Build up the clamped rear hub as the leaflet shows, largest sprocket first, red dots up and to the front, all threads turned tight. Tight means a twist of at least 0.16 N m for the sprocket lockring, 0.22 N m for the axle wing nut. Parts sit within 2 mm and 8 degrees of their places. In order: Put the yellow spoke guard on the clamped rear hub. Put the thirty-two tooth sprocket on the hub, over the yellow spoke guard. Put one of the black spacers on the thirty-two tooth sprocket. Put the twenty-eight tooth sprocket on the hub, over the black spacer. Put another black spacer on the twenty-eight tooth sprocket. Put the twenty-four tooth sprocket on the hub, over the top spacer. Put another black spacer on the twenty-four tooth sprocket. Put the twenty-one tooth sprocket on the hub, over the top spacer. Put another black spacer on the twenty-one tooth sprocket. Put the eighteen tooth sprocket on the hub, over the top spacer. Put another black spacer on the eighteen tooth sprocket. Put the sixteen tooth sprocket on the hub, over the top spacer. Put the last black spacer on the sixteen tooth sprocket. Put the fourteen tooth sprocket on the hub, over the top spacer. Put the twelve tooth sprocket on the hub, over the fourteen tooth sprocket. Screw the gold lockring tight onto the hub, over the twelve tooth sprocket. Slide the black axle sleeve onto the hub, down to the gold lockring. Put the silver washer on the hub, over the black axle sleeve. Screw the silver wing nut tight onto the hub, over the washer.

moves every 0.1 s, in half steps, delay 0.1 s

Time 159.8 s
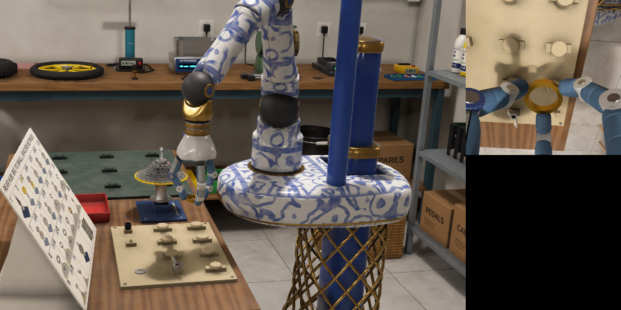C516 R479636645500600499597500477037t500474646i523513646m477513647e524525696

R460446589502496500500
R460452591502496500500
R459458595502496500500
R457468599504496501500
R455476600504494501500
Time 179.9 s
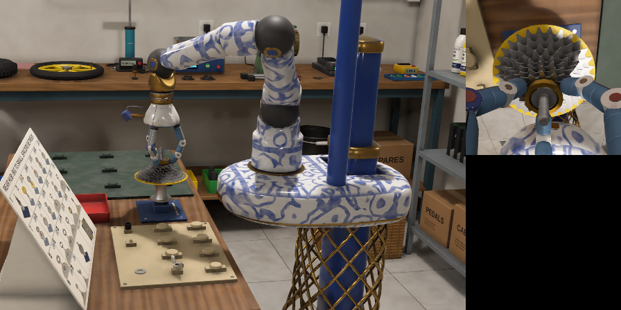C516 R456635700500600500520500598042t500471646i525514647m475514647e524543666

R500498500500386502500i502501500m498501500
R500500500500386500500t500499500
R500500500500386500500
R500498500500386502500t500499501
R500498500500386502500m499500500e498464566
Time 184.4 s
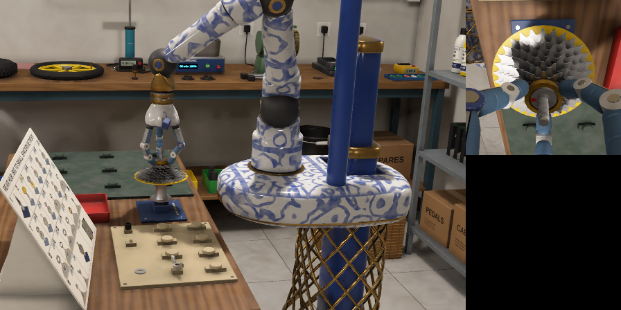C516 R456635700500600500414500551036t500474646i522514646m478513646e524531683

R502498498500616500500e503546428
R500500498500616498500
R500500498500614500500
R500498500500614500500
R500500498500616500500e494558443
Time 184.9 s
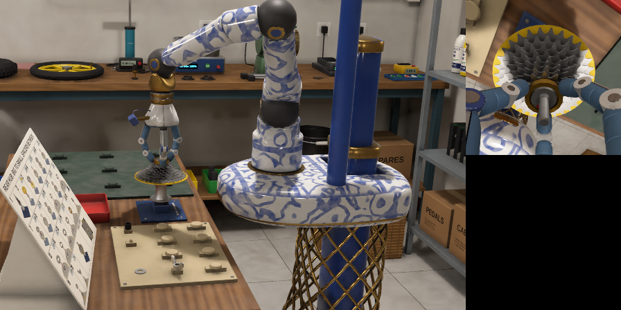C516 R456635700500600500501500600036t500474646i523513646m478513646e524543666

R500500498500614500500i490494496m508492496
R500498500500606500500
R500500500500568498500
hold
R500500500500504500500
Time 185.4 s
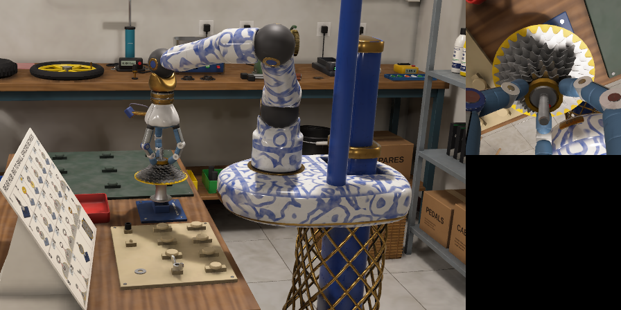C516 R456635700500600500574500567036t500474646i523513646m479513646e523553657

hold
Rt500505498i492496497m505494497
Rt500502499i497499499m502498499
R500500500500492500500t500499500i501500500m499500500
R500500500500456500500t500499500i501501500m499501500e502482514
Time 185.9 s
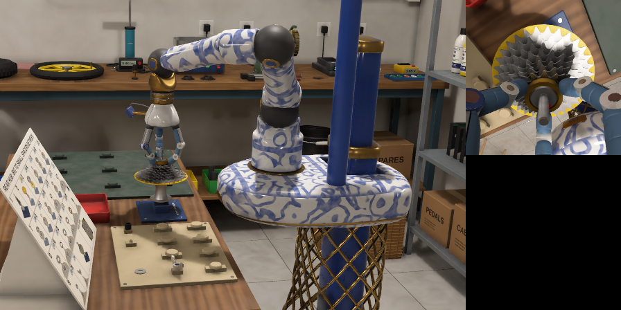C516 R456635700500600500573500569038t500473646i524514646m478513646e523553658

R500500500498418500500t500498500i502501500m498501500
R500500500498398500500t500498500i502500500m498502500
R500498502500396502500t500497500i503501500m498502500
R500498500500394502500m498501500e507454548
R500498500500394500500t500498500i501500500m498501500
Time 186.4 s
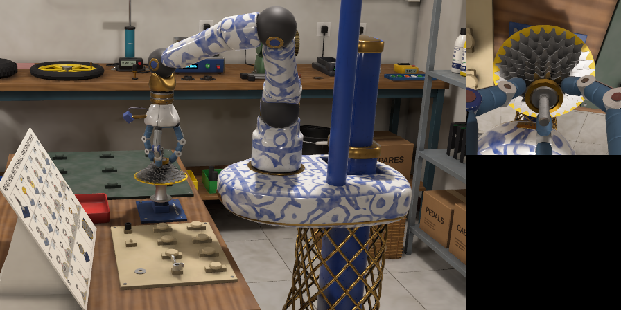C516 R456635700500600500496500600045t500470647i527515647m475515646e524541668

R500498500500394500500m498500500
R500500500500394502500
R500500500500396502500i500501500m499500500
R500498500500396500500
R500498500500396500500e495470558
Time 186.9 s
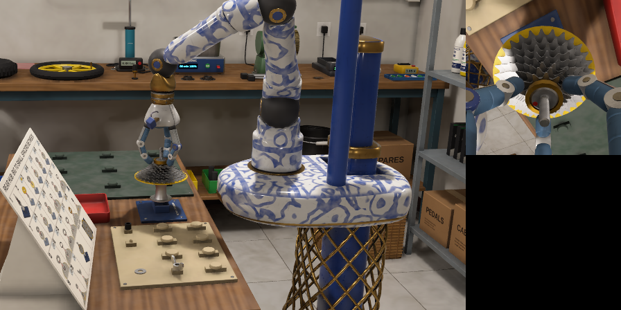C516 R456635700500600500416500554047t500469647i527516647m473515646e524530685

R500498500500396500500
R500500500500396500500
R500500500500396502500
R500500500500396502500
R500498500500396500500e492488539
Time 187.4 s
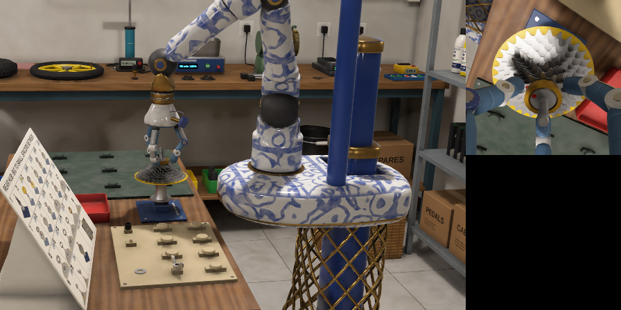C516 R457635700500600500408500462047t500469647i527516647m473515646e522524700

R500498500500396500500
R500500500500394500500
R500500502500394500500
R500500500502396500500t500503500i498498500m502499500
R500500498502396502500t500505500i496497500m504498500
